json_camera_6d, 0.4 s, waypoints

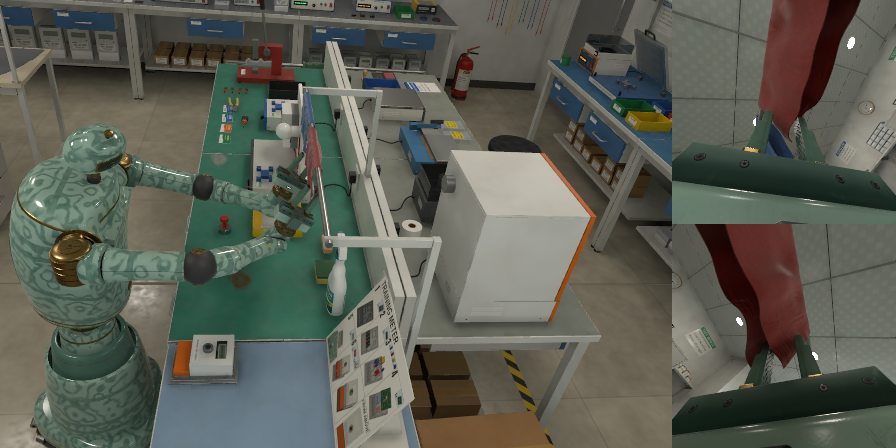R -67 -91 1610, 58 -69 -43, -81 -41 -43, 30. L -93 -205 1783, 58 -69 -44, 81 42 41, 32. Base. Camera 2107, 9 -81 -58
{"right": {"position": [-0.067, -0.091, 1.610], "rotation": [-0.124, -0.596, 0.793, -0.807, -0.405, -0.430], "gripper": 0.030}, "left": {"position": [-0.093, -0.205, 1.783], "rotation": [0.104, 0.593, -0.799, 0.810, 0.416, 0.414], "gripper": 0.032}, "base": [0.000, 0.000, 0.000]}

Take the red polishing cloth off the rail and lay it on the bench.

{"right": {"position": [-0.067, -0.091, 1.610], "rotation": [-0.124, -0.596, 0.793, -0.807, -0.405, -0.430], "gripper": 0.010}, "left": {"position": [-0.093, -0.205, 1.783], "rotation": [0.104, 0.594, -0.798, 0.809, 0.416, 0.415], "gripper": 0.000}, "base": [0.000, 0.000, 0.000]}
